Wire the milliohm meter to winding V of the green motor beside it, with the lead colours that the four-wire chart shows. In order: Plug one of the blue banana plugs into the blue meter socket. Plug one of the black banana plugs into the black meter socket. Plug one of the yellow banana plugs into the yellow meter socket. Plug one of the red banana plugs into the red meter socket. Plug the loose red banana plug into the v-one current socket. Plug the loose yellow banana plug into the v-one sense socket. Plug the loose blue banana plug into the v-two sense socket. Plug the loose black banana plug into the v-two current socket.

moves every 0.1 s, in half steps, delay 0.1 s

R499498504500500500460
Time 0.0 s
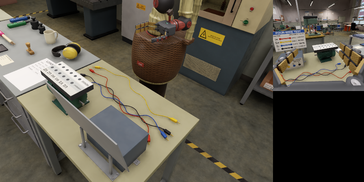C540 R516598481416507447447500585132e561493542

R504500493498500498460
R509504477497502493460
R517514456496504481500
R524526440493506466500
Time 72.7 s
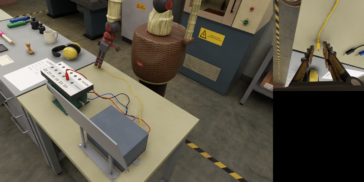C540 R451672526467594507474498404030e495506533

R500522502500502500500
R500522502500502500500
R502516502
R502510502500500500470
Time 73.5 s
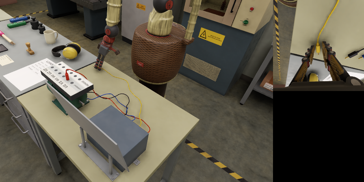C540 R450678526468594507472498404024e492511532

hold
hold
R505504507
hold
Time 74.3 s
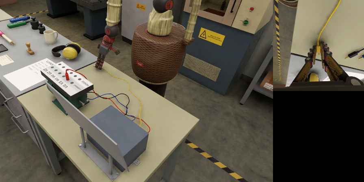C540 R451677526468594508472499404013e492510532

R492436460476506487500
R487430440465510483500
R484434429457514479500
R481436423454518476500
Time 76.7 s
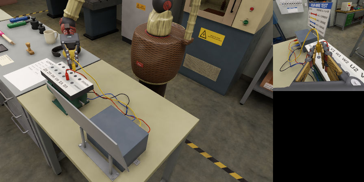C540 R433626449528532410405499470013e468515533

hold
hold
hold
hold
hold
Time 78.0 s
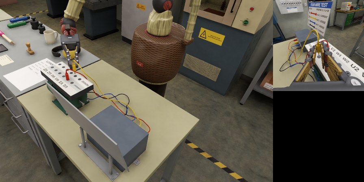C540 R433627449528533410405499470013e468516533

R502508500
R502508500
R502508500
R504506501500500500500
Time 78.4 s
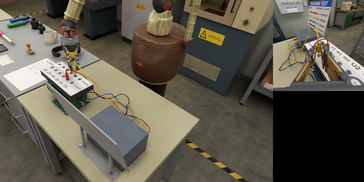C540 R433629449528533410405499470013e467517533

R504508501
R504508501
R504508501
R504508501502500500500
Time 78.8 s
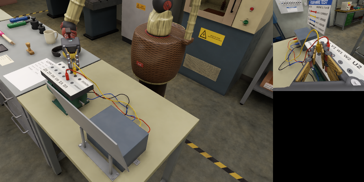C540 R433631449528532410405499470013e466519532

R504510501
R504514499
R506514501504500499500
R506514499
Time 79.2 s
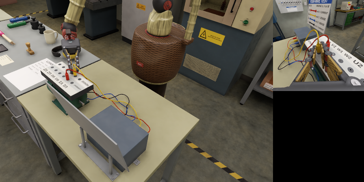C540 R433633449528533410405499470013e465521532

R508516500506500501500
R508520500
R508524500508500500500
R508524500
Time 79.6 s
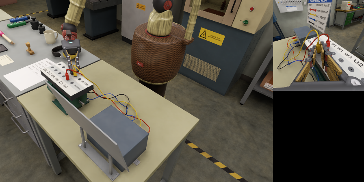C540 R433634449527533410404499470013e465521532

R508524500
R510530500510500502500
R511534498
R513540498514498501500
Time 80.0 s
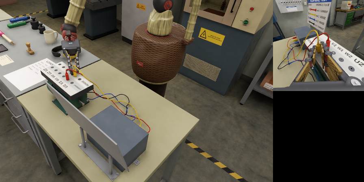C540 R433634449528533410405499470013e464522531

R500498498500500500500
hold
hold
hold
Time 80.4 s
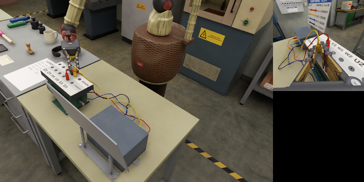C540 R433634449529532410405500469013e464523531

hold
hold
R502496498
R500494498
R500492498
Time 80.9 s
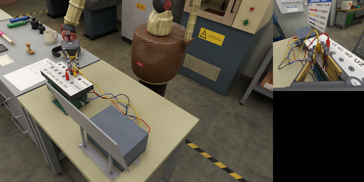C540 R433634449528532410405500470013e464522532

hold
hold
R500500498
R502504498
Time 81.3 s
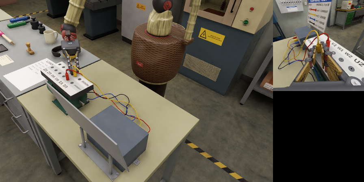C540 R433634449528533410405500470013e464522532

R502506498
R502506498502500502510
R503506496502500500506
hold
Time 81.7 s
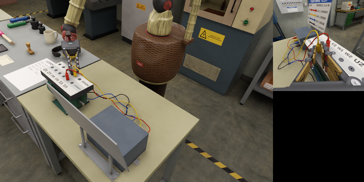C540 R433634449529532410405499470013e464523532

hold
R502502500502502502519
R499492516
R493480537504502503500
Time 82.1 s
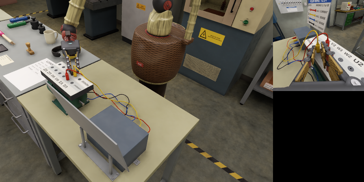C540 R433634449528532409405499470018e464523531

R490474561506502509500
R493476576510504520500
R503494578519508536500
R514510572527512550500
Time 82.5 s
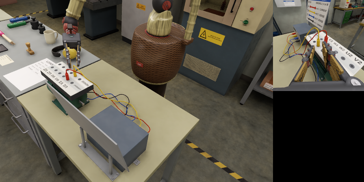C540 R430631462521539411404491473030e467516539

R520526563535512558500
R519538557543510560500
R511550547554508554500
R503560537563506543500
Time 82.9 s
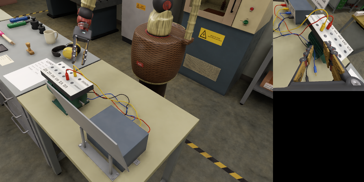C540 R433637475493564423412460474036e482502544

R494562527569506534500
R489564522572504527500
R488564520573506523500
R486566520571510520500
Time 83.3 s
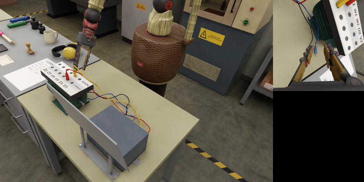C540 R431651480474588461420458457036e493498535

R480564510565510521500e482546388
R473560501559508520500e479566390
R475556493542506515500
R482550490525502509500
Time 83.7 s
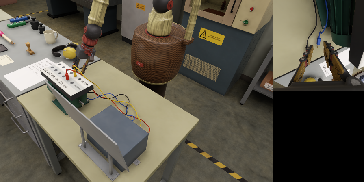C540 R426664482461592503422469445036e490506515

R489536494511500504500
R496520497504500503500
hold
hold
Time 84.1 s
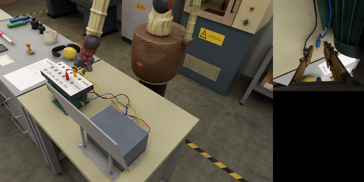C540 R424671480459591511422471444036e487515506

R500498500
hold
hold
hold
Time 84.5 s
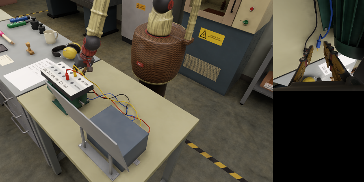C540 R424671480459590510423471444036e487515506

R499496504
hold
R499496504
hold
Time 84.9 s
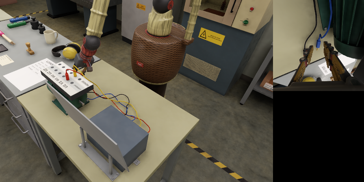C540 R424671480459590510423471444036e487515506

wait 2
R500508500500498500500
R498516500
R496522497500498500500
R495520497
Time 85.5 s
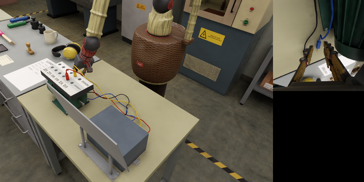C540 R424673480459591510423471443036e486517506

R496518499
R498512500500498500464
R500506500
hold
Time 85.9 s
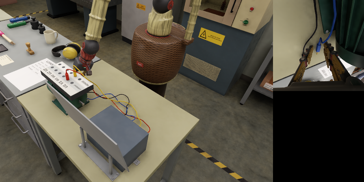C540 R423677479459591510423472442036e485520504

hold
R496504499
hold
hold
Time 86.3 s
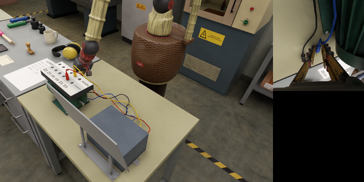C540 R422677478459590510424471442018e484521504

hold
hold
R506482509498502500500
R507462516494504499500
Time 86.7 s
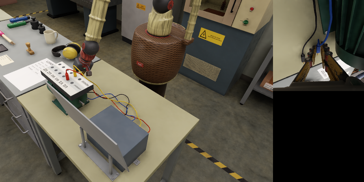C540 R422678479458590510424471442014e485521504

R502442523480506496500
R494438531469510494500
R485436536459514490500
R476440536453514489500
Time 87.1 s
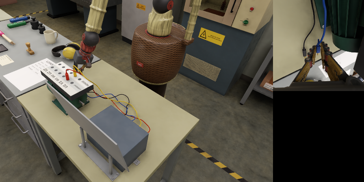C540 R422668482460592500421466449014e487512514

R467442530447514487500
R466442526445514487500
R467438522446512485500
R469440520446512483500
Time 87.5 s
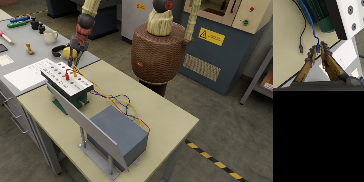C540 R416656489467590471414459471014e487504533

R469436512445510479500
R471432502446506473500
R471426490449498467500
R477424481453492462500
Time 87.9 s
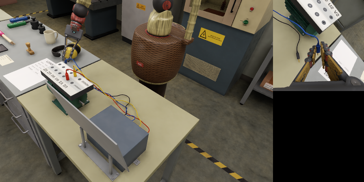C540 R411645491474579444408463490014e480501547

R484426470455482460500
R489430461456474463500
R497438453458468467500
R502446447461464472500
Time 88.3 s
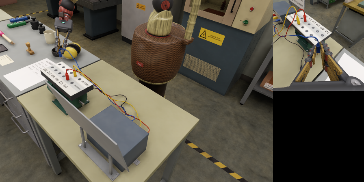C540 R406629486503558418401488489014e469507553

R508458449462464478500
R511474453467470483500
R511504467476480489500
R508528481485490495500
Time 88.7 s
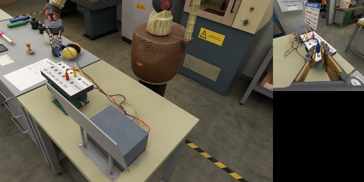C540 R406620476531533411406499467014e457521550

R506530491492496498500
R505520497
hold
hold
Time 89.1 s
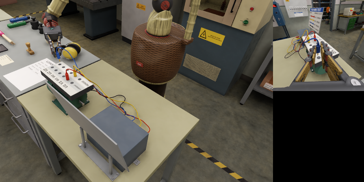C540 R406626474536526411408499462014e452530548

hold
hold
hold
hold
R506496499
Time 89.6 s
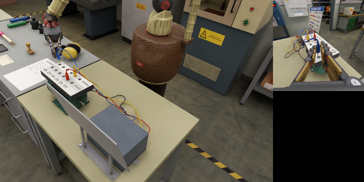C540 R407626474536527411407499462014e452530548

hold
hold
hold
R502498500500500502500
R504502499496500511500
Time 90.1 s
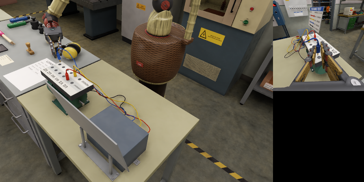C540 R407626474536527411407499462014e452530548

R504506499494500519500
R506506499495500515500
R504506501
R502508500
